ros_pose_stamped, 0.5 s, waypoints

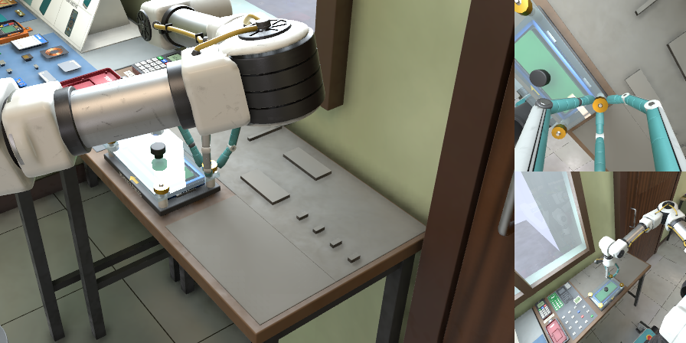R 490 -17 58, 0 -1 -100, 49 -87 0, 24, tips 0 -18 199, 15 10 199, -16 9 200. Base. Camera 42 -926 782, 42 69 -59, 86 -51 1
pose: {position: {x: 0.4899, y: -0.0170, z: 0.0582}, orientation: {x: 0.967, y: 0.253, z: -0.002, w: 0.002}}
gripper: {position: 0.0239}
thumb: {thumb_x: 0.0000, thumb_y: -0.0179, thumb_z: 0.1987}
index: {index_x: 0.0154, index_y: 0.0105, index_z: 0.1995}
middle: {middle_x: -0.0165, middle_y: 0.0086, middle_z: 0.1999}
base: {forward: 0.0000, left: 0.0000, turn_left: 0.000}

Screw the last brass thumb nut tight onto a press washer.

pose: {position: {x: 0.4900, y: -0.0175, z: 0.0589}, orientation: {x: 0.617, y: 0.787, z: -0.001, w: 0.002}}
gripper: {position: 0.0334}
thumb: {thumb_x: 0.0000, thumb_y: -0.0219, thumb_z: 0.1987}
index: {index_x: 0.0194, index_y: 0.0121, index_z: 0.1995}
middle: {middle_x: -0.0207, middle_y: 0.0112, middle_z: 0.1999}
base: {forward: -0.0003, left: 0.0000, turn_left: 0.000}
